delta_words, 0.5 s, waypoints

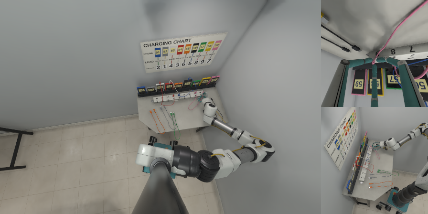R 400 1028 514, 12 67 73, -80 -37 47, 16, tips 0 -14 199, 12 7 199, -12 7 200. Base. Camera 1080, -1 93 36, 100 1 0

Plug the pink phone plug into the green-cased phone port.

R right 1 down 5 away 2 ccw 4 tipleft 1 close 10t500505498i494497498m507496497 B500500500
